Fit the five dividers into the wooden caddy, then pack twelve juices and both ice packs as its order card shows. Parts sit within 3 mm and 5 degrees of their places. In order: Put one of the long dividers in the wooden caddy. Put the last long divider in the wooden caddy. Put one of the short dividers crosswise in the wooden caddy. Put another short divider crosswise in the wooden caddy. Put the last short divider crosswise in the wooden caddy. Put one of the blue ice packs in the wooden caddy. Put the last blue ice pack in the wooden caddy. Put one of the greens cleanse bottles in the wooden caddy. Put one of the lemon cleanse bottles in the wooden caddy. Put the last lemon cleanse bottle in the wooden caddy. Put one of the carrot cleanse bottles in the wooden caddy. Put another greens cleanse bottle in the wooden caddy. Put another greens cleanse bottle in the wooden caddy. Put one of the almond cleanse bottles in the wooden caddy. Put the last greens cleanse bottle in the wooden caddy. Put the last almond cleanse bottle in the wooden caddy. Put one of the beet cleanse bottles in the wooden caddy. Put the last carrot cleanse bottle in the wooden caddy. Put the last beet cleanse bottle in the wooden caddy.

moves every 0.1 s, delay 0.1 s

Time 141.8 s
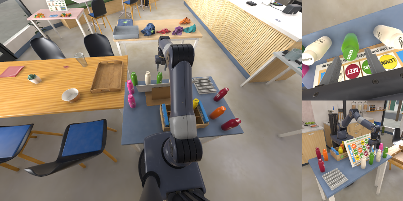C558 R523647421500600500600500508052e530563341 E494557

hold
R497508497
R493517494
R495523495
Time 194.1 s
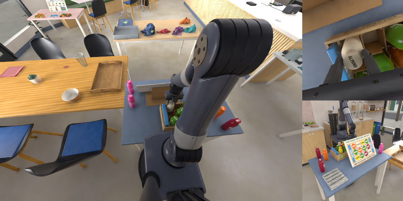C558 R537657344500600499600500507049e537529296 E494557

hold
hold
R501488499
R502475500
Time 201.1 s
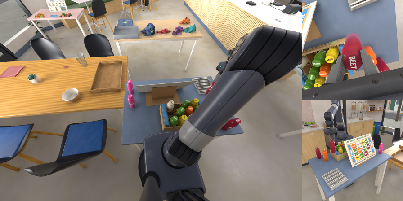C558 R605619362500600499600500507035e559533298 E494557

R448489483
R448489483
R448489483
R448489483
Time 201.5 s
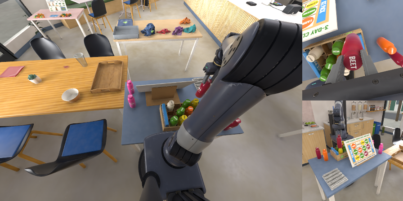C558 R583614355500600499600500507035e546527285 E494557

R449492484
R450501484
R454513485
R468530490
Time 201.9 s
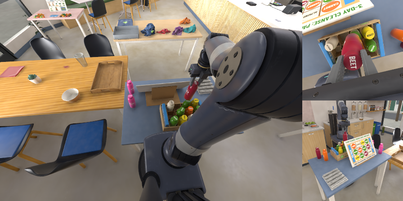C558 R561612348501600499600500507035e538524273 E494557

R484542495
R495538499
R499526500
R500512500
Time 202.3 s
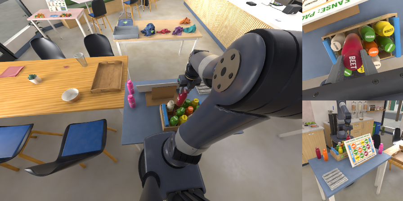C558 R552627345500600499600500507035e538524275 E494557

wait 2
R501499499
hold
R500502500
R500506500501500500500
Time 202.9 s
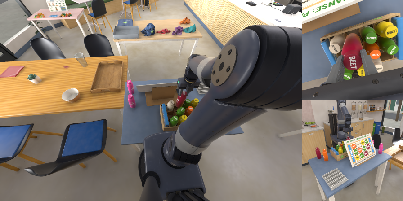C558 R552631345500600499600500507035e539525277 E494557

R500513499
R500521499
R500526500
R500528500
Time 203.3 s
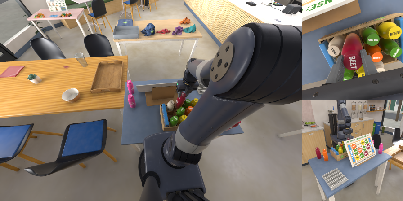C558 R552637345500600500600500507035e539525281 E494557

R501527499
R501526499
R500524499
R500520499
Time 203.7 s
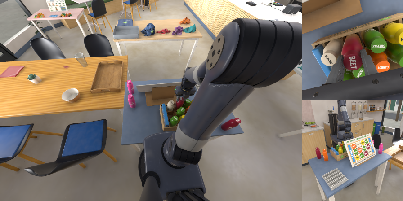C558 R552651345500600500600500507035e542528293 E494557

R500514499
R500508500
R500504500500500500514
hold
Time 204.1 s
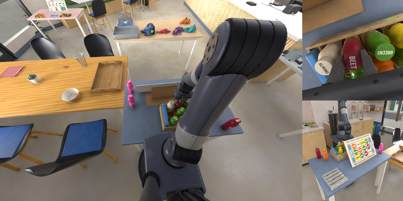C558 R552656345500600500600500507035e543530297 E494557

R500500499
hold
hold
hold
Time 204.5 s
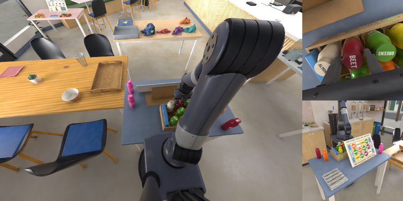C558 R552657345500600500600500507049e543530297 E494557

hold
hold
R502500500
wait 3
R500490499500500500503
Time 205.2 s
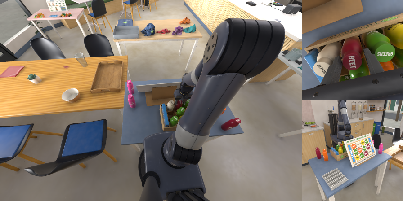C558 R552657345500600500600500507049e543530297 E494557

R501478499
R507465498
R516460497
R531469494
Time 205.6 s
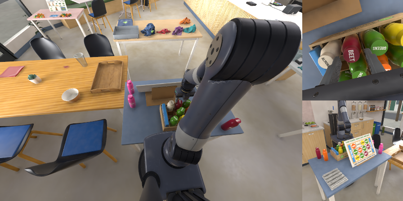C558 R553648345500600500600500507052e542527289 E494557

R545484492
R551496491
R552503490
R553506490
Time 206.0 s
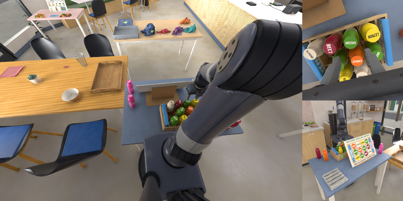C558 R570639342500600500600500507052e544526284 E494557

R553508490
R552508490
R552508490
R553508490
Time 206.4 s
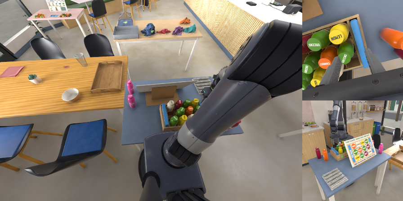C558 R592642338499600500600501507052e553528288 E494557

R552508490
R551508490499500499500
R548507491
R537506493
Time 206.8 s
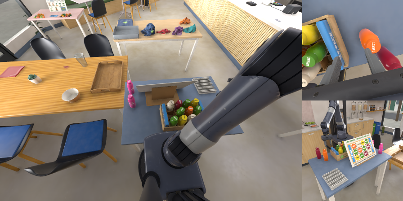C558 R617645333499600500600501507052e569534292 E494557

R525504495
R512502497
hold
R500500500500500500500
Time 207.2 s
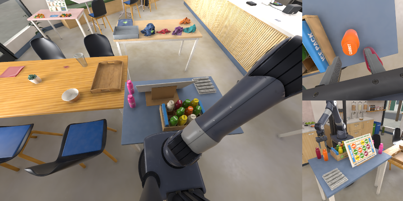C558 R626647332500600500600500507052e573536293 E494557

hold
hold
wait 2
R498500500
hold
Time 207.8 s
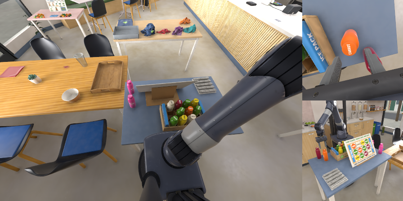C558 R627647332500600500600500507052e573536293 E494557

hold
hold
R497508503
R495518507
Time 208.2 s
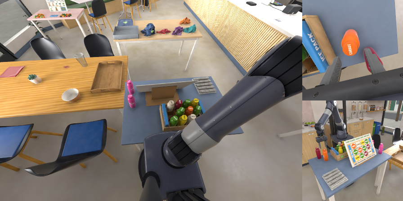C558 R626647332500600499600500507052e573536293 E494557

R496524506
R499523502
R500518499
R499511499
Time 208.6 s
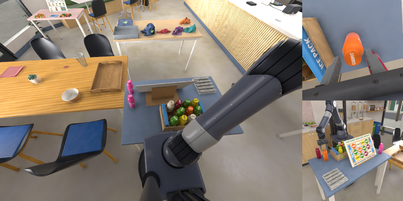C558 R625656334500600499600501507052e577540297 E494557

R499504500
R499501500
hold
hold
R500499499500500500460
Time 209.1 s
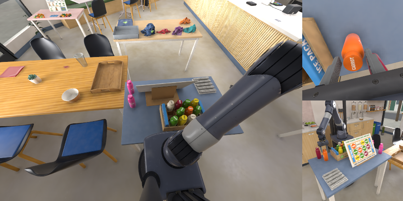C558 R625659334500600499600500507052e578541298 E494557

R500499499500500500460
R500499500500500500460
R499500500500500500460
R499501500500500500463
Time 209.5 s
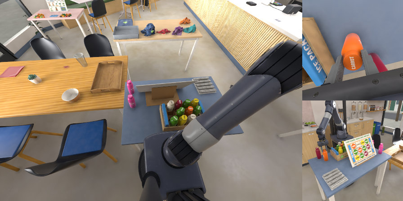C558 R625659334500600500600500507035e578541298 E494557

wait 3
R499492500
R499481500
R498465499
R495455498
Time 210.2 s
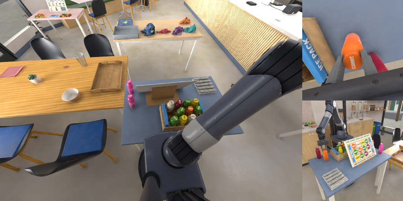C558 R625655334499600499600501507035e576539297 E494557

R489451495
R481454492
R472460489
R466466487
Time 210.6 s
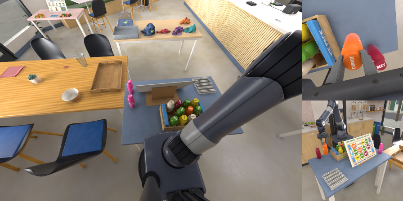C558 R620636332499600499600501507035e565532289 E494557

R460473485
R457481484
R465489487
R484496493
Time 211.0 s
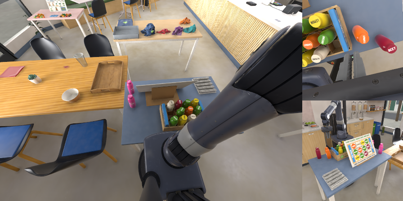C558 R604624326500600500600500507003e548525277 E494557

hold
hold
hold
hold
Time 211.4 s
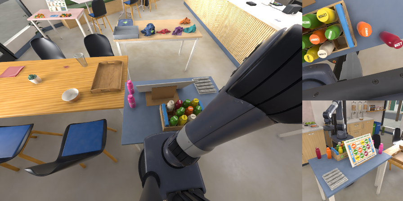C558 R600623324500600499600500507000e545525274 E494557

hold
R504507501500500500540
R509515503500500500540
R515527505500500500540
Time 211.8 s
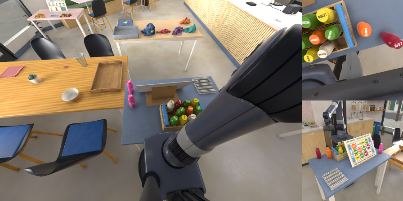C558 R601625324499600499600501507007e548525277 E494557

R520535507500500500539
R521538508
R520537507
R515527505
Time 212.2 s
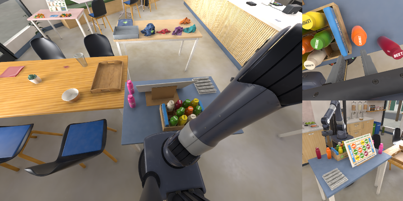C558 R608638327499600499600501507039e558528284 E494557

R510518503
R505508502
R501502500500500499500
hold
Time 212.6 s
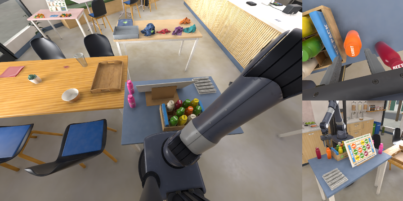C558 R613647329499600499600501507051e565532290 E494557

hold
R500510500
R499520501
R499525501
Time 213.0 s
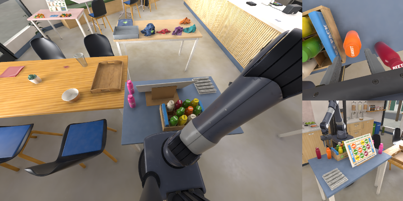C558 R613648329500600499600500507051e566532290 E494557

R499524500
R500517499
R500510499
hold
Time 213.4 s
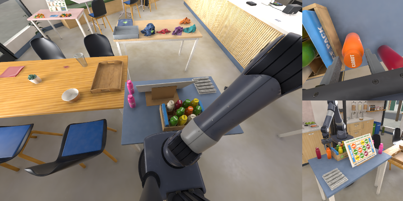C558 R613658329500600499600500507051e571536294 E494557

R500501500
hold
hold
R499499500500500500460
R499499500500500500460
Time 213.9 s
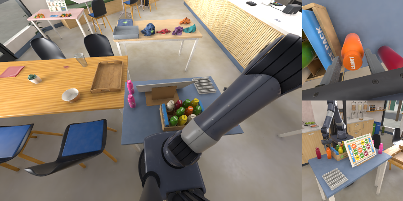C558 R613659329500600499600500507051e571536295 E494557

R499500500500500500460
R500500499500500500460
hold
hold
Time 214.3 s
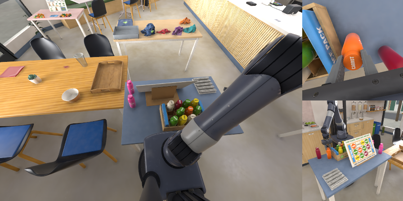C558 R613659329500600499600500507035e571536295 E494557

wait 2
R500490500
R500478500
R500463500
R499452500
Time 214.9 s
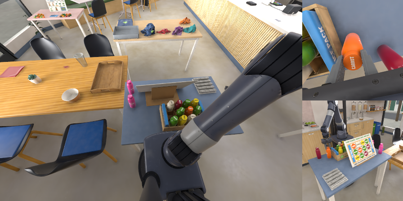C558 R613653329500600499600500507035e567533291 E494557

R496447498
R491448496
R480454493
R470461489
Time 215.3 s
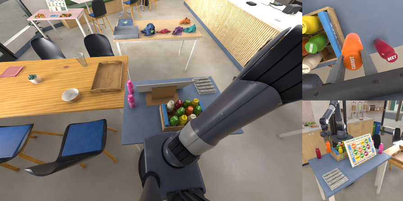C558 R610631328500600499600500507035e553527281 E494557

R460474485
R455488483
R456506484
R464519487
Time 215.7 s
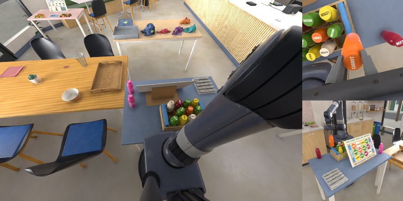C558 R593622321500600499600500507035e539524269 E494557

R477523491
R491520496
R498511499
R500503500
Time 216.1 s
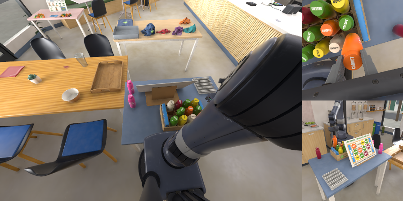C558 R585630318500600499600500507035e538524268 E494557

hold
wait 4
R501500500
hold
hold
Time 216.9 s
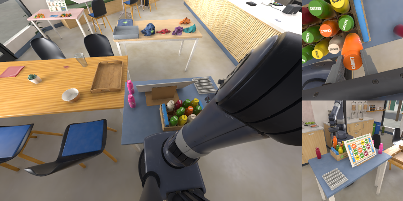C558 R585632318500600499600500507035e538524269 E494557

hold
R499503500
R499509500
R499517500
R499523500
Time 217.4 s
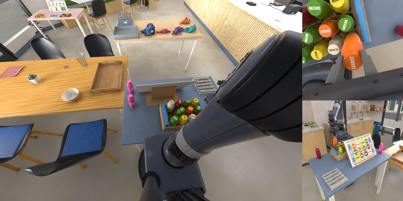C558 R585635318500600499600500507035e540524271 E494557

R499527500
R500527500
R500526500
R500525500
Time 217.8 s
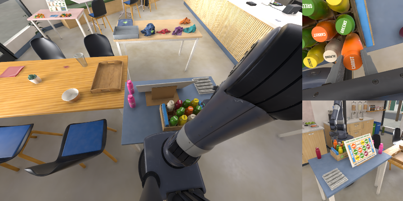C558 R585645318500600499600500507035e546525277 E494557

R500521500
R500516500
R500510499
R500507499500500500514
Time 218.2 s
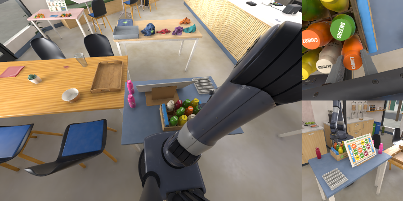C558 R585655318500600499600500507035e553527284 E494557

hold
hold
hold
hold
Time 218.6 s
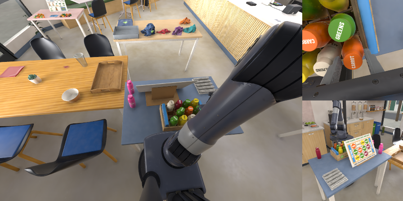C558 R585657318500600499600500507049e554528285 E494557

hold
R500489500
R501476500500500500503
R509464498
R521460497
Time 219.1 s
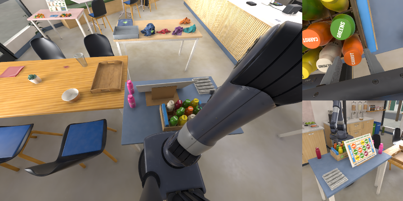C558 R585652318500600499600500507052e550526281 E494557

R536472494
R548488492
R555501491
R555507491
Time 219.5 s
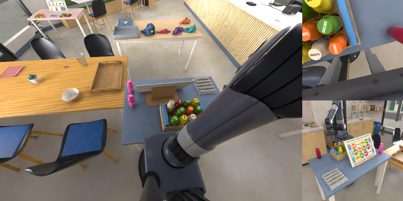C558 R599640316500600500600500507052e550526277 E494557

R555510491
R555511491
R555511491
R552510491
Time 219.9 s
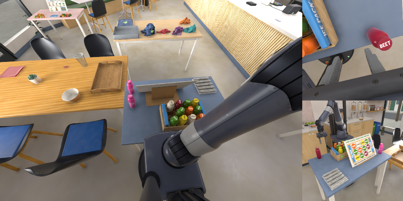C558 R622643312499600499600501507052e566531282 E494557

R539508493
R527506496
R513502498
hold
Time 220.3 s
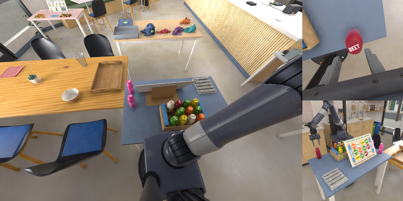C558 R640646309499600499600501507052e579537284 E494557

R499500500
hold
hold
hold
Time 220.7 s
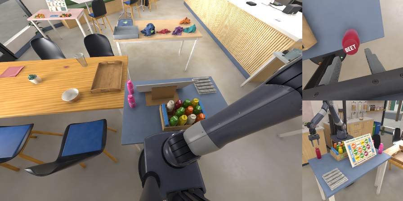C558 R641647309500600499600500507052e579537284 E494557

hold
R499499500
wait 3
R498510504
R497520508
R498525507
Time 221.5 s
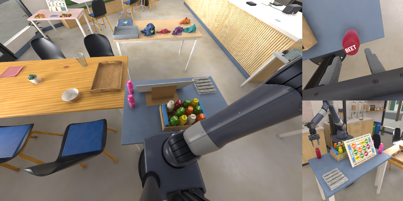C558 R641648310500600499600500507052e580537285 E494557

R499524502
R499518500
R499511500
R499505500
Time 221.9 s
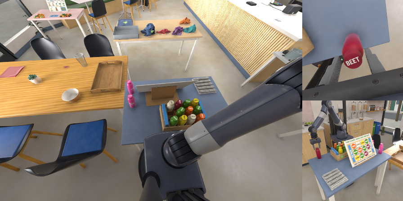C558 R640658312500600499600500507052e585541288 E494557

hold
hold
hold
R500499500501500500460
R500500500501500500460
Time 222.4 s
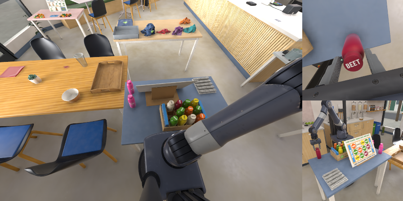C558 R640659312500600499600500507052e586542288 E494557

R500500499500500500460
R499500500500500500460
R499502500
hold
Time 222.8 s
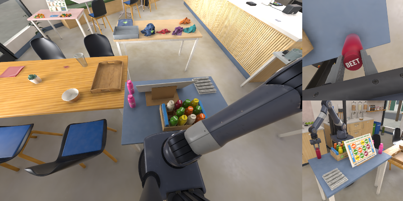C558 R640659312500600500600500507035e585541288 E494557

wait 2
R499492500
R499479500
R500462500
R500449500
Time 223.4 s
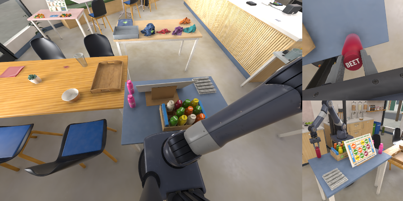C558 R640653312499600500600501507035e583540287 E494557

R497445501
R492447502
R480453503
R469460505
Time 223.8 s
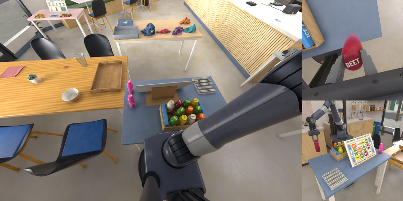C558 R638630312500600500600500507035e572533282 E494557

R459469507
R453477509
R449484509
R448489509
